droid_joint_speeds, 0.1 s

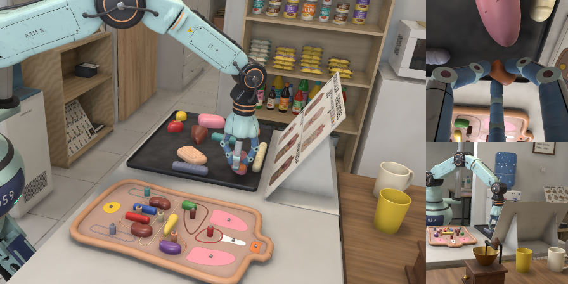R joints -27 53 63 -5 57 55, 549 300 58, -1 0 -100, 90 -43 -1, 22, tips 0 -17 146, 18 10 147, -17 9 146. Torso joints 255. Base. Camera 679 -677 582, -18 88 -43, 97 24 8

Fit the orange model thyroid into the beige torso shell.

[0.25, -0.13, 0.15, 0.04, -0.05, 0.23, 0.95, 0.000, 0.000, 0.000, 0.000, 0.000, 0.000, 0.000, 0.000, 0.000, 0.000, 0.000, 0.000, 0.00]
